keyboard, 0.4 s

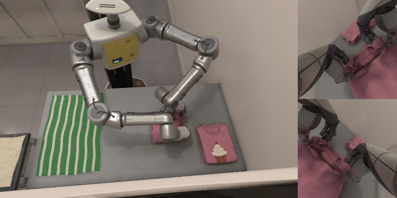R 215 985 249, 0 100 0, 97 0 26, 44, tips 14 21 134, 25 81 135, 7 81 135, -11 81 131. L 206 985 386, 0 100 0, -99 0 11, 43, tips 14 -21 134, 25 -80 136, 7 -80 136, -11 -81 132. Base. Camera 1844, 3 89 45, 100 -3 0

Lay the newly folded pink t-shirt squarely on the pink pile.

R> a3 f1 w1 i2 l6 x1 L> a4 s2 k1 l7
